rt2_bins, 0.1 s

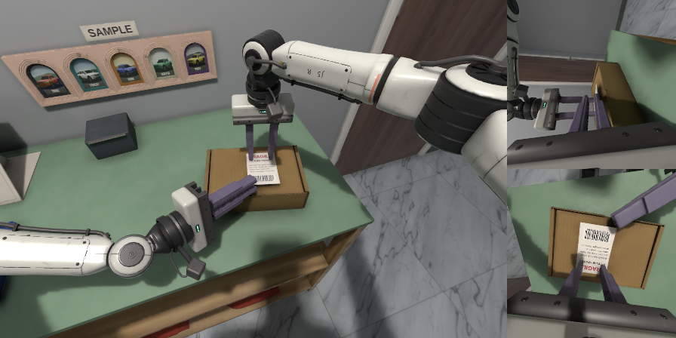R 562 -37 847, 1 0 -100, -3 100 0, 40. L 447 -6 869, 65 -74 -17, -26 -1 -97, 13. Base. Head -2 50. Camera 145 -3 1283, 64 -2 -77, -4 -100 0

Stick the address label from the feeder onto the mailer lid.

0 128 128 128 128 128 128 175 129 142 133 128 128 128 229 128 128 128 128 128
